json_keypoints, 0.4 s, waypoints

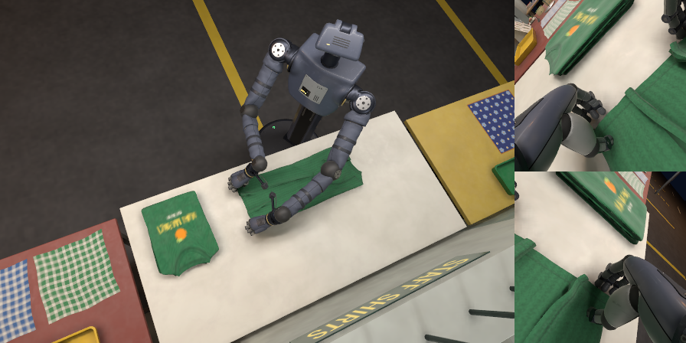R 618 -26 16, -3 2 -100, 88 -47 -4, 35, tips 14 20 124, 21 70 125, 4 69 126, -13 69 122, -28 72 109. L 719 153 17, -3 3 -100, -76 65 4, 35, tips 14 -20 125, 21 -70 125, 4 -71 125, -12 -70 122, -27 -75 110. Base. Camera 1067 207 1584, -34 -13 -93, -59 80 11
{"right": {"points": [621.4, -28.1, 136.1, 593.5, -12.9, 17.2, 641.6, -38.8, 15.2], "thumb": [14.4, 19.5, 124.4], "index": [20.8, 69.6, 125.4], "middle": [4.4, 68.6, 125.7], "ring": [-12.6, 68.8, 122.0], "little": [-28.0, 72.2, 109.1]}, "left": {"points": [721.7, 150.3, 136.4, 697.7, 171.3, 17.5, 739.6, 135.5, 15.5], "thumb": [14.4, -20.3, 124.7], "index": [21.3, -70.2, 125.3], "middle": [4.4, -70.6, 124.9], "ring": [-12.5, -70.1, 121.6], "little": [-27.2, -74.6, 109.6]}, "base": [0.0, 0.0, 0.000]}

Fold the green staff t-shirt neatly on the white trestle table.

{"right": {"points": [622.4, -28.7, 131.7, 598.4, -16.1, 12.6, 639.2, -38.2, 11.0], "thumb": [15.5, 19.6, 124.4], "index": [20.7, 61.5, 125.4], "middle": [4.4, 59.0, 125.7], "ring": [-12.6, 58.9, 122.0], "little": [-27.5, 64.1, 109.1]}, "left": {"points": [722.7, 151.1, 132.3, 707.8, 164.0, 12.9, 731.3, 143.9, 11.8], "thumb": [15.0, -26.8, 123.8], "index": [21.3, -62.0, 125.3], "middle": [4.5, -64.1, 124.9], "ring": [-12.5, -61.9, 121.6], "little": [-27.2, -69.2, 109.6]}, "base": [0.1, 0.0, 0.000]}
